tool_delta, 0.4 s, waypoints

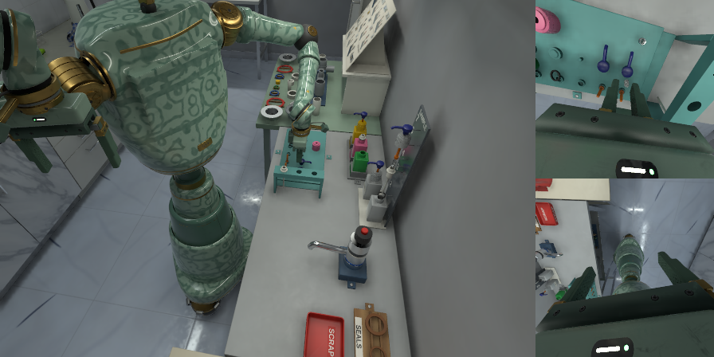R -333 358 388, 0 100 0, -100 0 -8, 110. L 112 797 881, 2 100 0, -17 1 -99, 21. Base. Camera 880, -1 72 69, 100 1 0

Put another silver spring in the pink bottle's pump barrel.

R500500500 L477510521500500500500
